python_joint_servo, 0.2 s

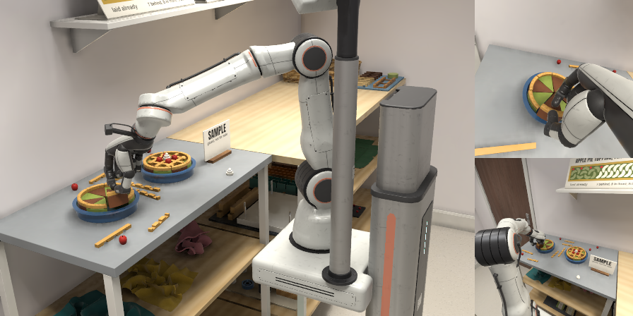R joints -39 -1 112 -53 56 76, 545 289 944, 8 21 -97, 90 -43 -2, 1, tips 24 50 155, 26 81 157, 9 64 88, -14 61 79, -31 59 72. Torso joints 365. Base. Camera -468 1327 1564, 48 -80 -35, -86 -50 -4
arm.servo_j([-0.687, -0.013, 1.957, -0.927, 0.976, 1.322])
arm.gripper.move(0.001)
arm.move_thumb(0.024, 0.050, 0.155)
arm.move_index(0.026, 0.081, 0.157)
arm.move_middle(0.009, 0.064, 0.088)
arm.move_ring(-0.014, 0.061, 0.079)
arm.move_little(-0.031, 0.059, 0.072)
torso.move(0.365)
base.move(0.000, 0.000, 0.000)

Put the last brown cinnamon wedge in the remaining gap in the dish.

arm.servo_j([-0.687, -0.005, 1.969, -0.967, 0.953, 1.366])
arm.gripper.move(0.000)
arm.move_thumb(0.026, 0.057, 0.152)
arm.move_index(0.028, 0.073, 0.152)
arm.move_ring(-0.014, 0.062, 0.079)
arm.move_little(-0.030, 0.059, 0.072)
